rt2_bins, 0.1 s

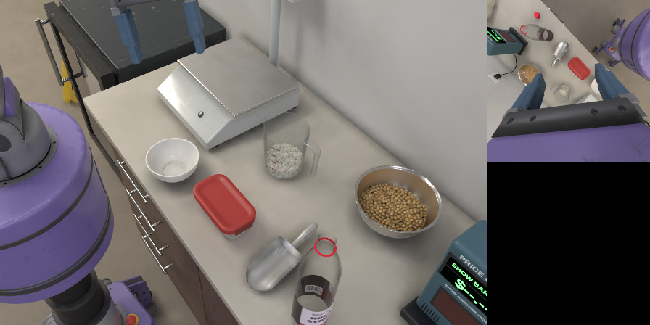R 262 -253 554, -4 -31 -95, -71 68 -19, 87. Camera -47 -759 942, 45 50 -74, 74 -68 -1

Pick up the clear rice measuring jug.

0 133 138 118 140 129 118 33
